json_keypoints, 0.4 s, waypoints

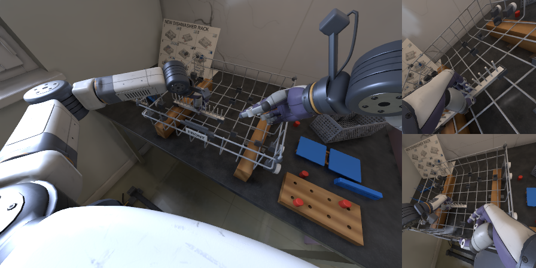R 411 -19 260, -14 81 -57, 84 -20 -50, 27, tips 16 18 125, 15 76 126, 7 43 74, -10 40 66, -21 39 60. L 561 150 93, -2 -1 -100, -94 35 1, 6, tips 16 -35 124, 20 -57 125, 2 -55 123, -12 -53 120, -27 -54 109. Base. Camera 117 20 511, 60 17 -78, 28 -96 0
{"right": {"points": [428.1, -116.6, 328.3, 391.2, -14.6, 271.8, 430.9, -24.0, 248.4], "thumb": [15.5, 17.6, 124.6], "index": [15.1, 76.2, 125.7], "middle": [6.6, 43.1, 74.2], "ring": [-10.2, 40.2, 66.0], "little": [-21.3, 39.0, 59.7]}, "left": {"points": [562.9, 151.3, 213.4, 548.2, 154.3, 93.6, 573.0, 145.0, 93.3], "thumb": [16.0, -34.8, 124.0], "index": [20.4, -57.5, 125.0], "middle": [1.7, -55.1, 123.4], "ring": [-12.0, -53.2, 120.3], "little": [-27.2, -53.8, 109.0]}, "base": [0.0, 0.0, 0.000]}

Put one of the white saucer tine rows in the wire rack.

{"right": {"points": [432.6, -116.0, 327.0, 395.4, -14.0, 270.7, 435.1, -23.5, 247.1], "thumb": [15.5, 17.7, 124.6], "index": [15.2, 76.7, 125.8], "middle": [6.6, 43.1, 74.3], "ring": [-10.3, 40.3, 65.6], "little": [-21.0, 38.9, 59.7]}, "left": {"points": [566.2, 152.1, 216.2, 551.7, 154.7, 96.7, 570.4, 147.8, 95.9], "thumb": [23.9, -86.2, 88.2], "index": [19.2, -27.9, 109.2], "middle": [4.4, -42.7, 117.1], "ring": [-11.4, -47.7, 118.3], "little": [-27.1, -53.7, 109.0]}}
